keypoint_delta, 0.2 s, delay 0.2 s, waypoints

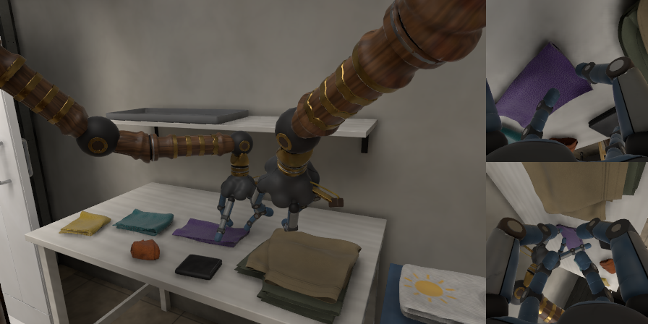R 88 315 741, -2 79 62, -99 6 -11, 46, tips 0 -33 179, 33 0 179, 0 33 179, -33 0 179. L -31 486 1028, -6 100 2, 90 6 -43, 42, tips 0 31 179, 146 0 157, 0 -30 179, -143 0 160. Base. Camera 545, -1 25 97, 100 3 0

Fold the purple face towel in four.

R499500500507499500498501500t500500500i500500500m500500500r499500500 L501503501505501497497500501t500500500i500500500m500500501r496500496 B500500500
